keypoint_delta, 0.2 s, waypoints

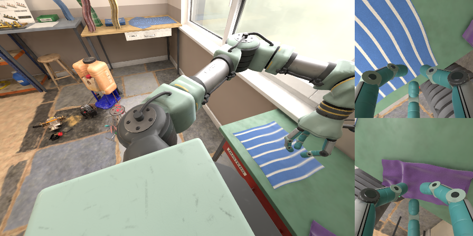R 508 391 -107, -15 98 12, 33 17 -93, 23, tips 0 -20 147, 17 10 147, -17 10 147. L 425 393 181, 0 97 -26, 33 -24 -91, 23, tips 0 20 147, 17 -10 147, -17 -10 147. Base. Head 70 50. Camera 1251, 0 77 64, 100 0 0

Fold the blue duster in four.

R501500498498499506501501498t500500501i500500500m500500500 L501500498497501505500498497t500501500i501500500m500500500 B500522501 E500500
